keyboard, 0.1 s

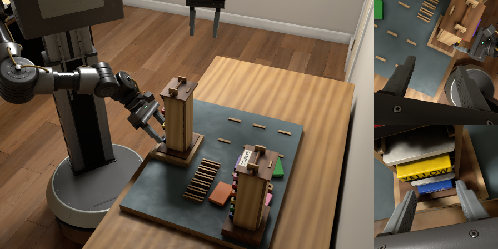R -78 864 988, 64 72 -26, -38 0 -93, 56. L 49 553 1086, -7 91 -42, -99 0 17, 57. Base. Camera 1756, 0 64 77, 100 0 0

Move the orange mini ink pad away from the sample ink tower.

R> a14 r7 l1
